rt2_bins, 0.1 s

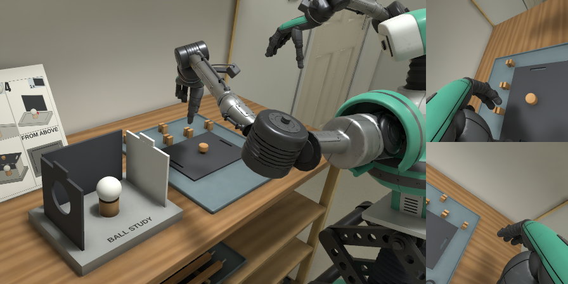R 454 77 1098, 0 0 -100, 100 0 0, 96, tips 15 -12 123, 21 106 124, 4 106 125, -13 107 122, -28 104 102. L 523 353 953, 4 1 -100, -69 72 -2, 55, tips 15 -12 125, 23 -82 126, 7 -82 125, -10 -40 66, -21 -39 59. Base. Camera -208 1022 1395, 61 -64 -47, -67 -73 12

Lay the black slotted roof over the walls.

0 128 128 128 128 128 128 0 128 128 128 128 128 128 128 128 128 128 128 128 128 128 128 132 115 117 128 129 139 110 128 128 128 128 128 128 128 128 128 128 128 128 128 128 128 128 128 128
